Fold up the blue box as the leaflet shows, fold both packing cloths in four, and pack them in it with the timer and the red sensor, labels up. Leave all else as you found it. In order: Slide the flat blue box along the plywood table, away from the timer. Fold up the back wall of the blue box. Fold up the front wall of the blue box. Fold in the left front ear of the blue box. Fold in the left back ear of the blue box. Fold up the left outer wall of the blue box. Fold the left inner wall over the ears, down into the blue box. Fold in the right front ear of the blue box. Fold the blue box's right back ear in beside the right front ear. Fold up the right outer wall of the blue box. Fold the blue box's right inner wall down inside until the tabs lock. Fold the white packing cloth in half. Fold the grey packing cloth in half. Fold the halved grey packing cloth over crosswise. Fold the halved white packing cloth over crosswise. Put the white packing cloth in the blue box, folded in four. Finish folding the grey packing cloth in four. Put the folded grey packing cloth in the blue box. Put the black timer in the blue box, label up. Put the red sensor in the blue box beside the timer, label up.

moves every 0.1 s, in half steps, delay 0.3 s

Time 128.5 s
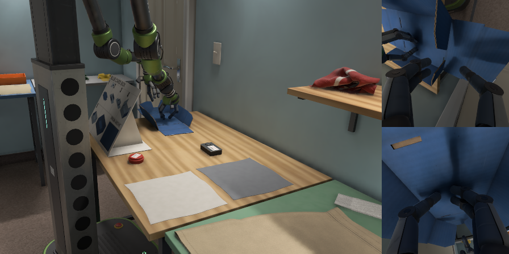C519 R467636680480593531404489473017t500483645i512518646m488517646e452534587 L443619721530588462461547579056t500537646i512464647m488464647e394543654

L451526541506498492500
L450534539505496491500
Ri500500501 L454542537503494490500
L461548531502494491500
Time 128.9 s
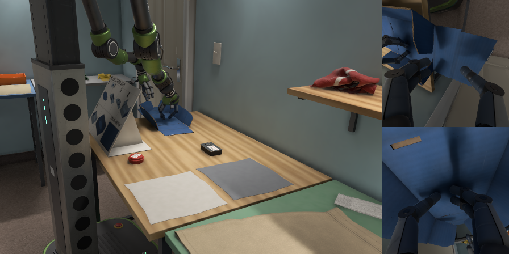C519 R467636680480593531404489473017t500482645i512517647m488517646e452534587 L434621728532588465464546581058t500539646i512463646m488463647e391542657

L473552522503496492500
L484558511502496494500
L496564502
L501556496
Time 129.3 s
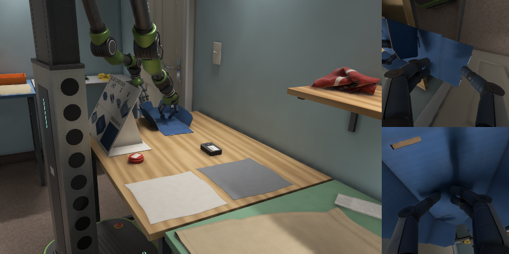C519 R467636680480593531404489473017t500483645i512517647m488517646e452534587 L427628734539586467464547581059t500539646i512463646m488463646e389540662

L502534497
Rt500488504
hold
hold
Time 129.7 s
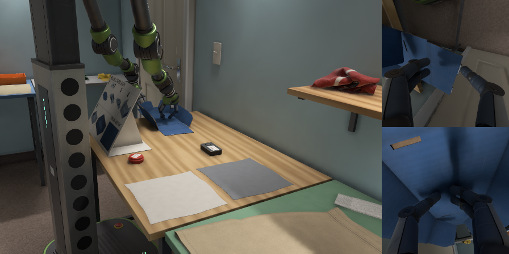C519 R467636680480593531404489473017t500483645i512517647m488517646e452534587 L426638734541585468464547580059t500539646i512463646m488463646e390538667

Ri500499501 L510500480
L518500463
L518494461502500501500
L514482473503500502500
